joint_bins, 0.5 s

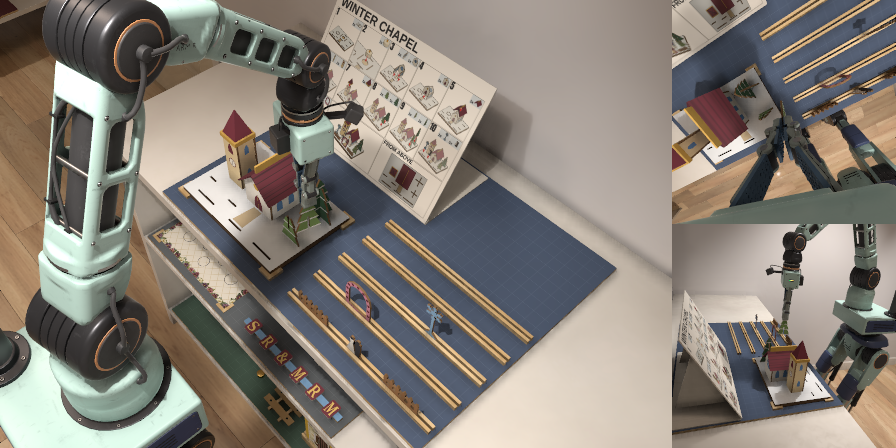R joints -14 18 -1 113 0 49 26, 449 93 1022, -1 -1 -100, -23 -97 1, 3. Torso joints 399. Base. Camera -45 -543 1914, 42 48 -77, 75 -66 0

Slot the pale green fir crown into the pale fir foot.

117 139 142 119 122 126 112 0 128 128 128 128
